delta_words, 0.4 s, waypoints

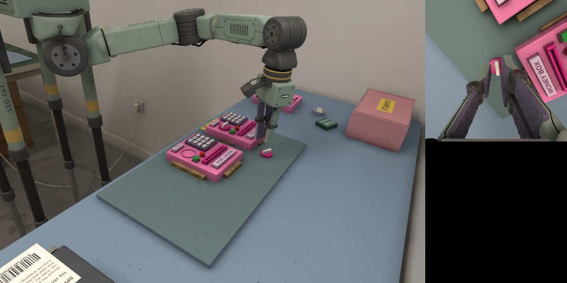R 159 371 660, 0 100 0, -40 0 92, 14. Base. Camera 451, 3 52 85, 100 -6 0

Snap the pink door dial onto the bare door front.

R right 12 up 1 away 7 ccw 7 open 1
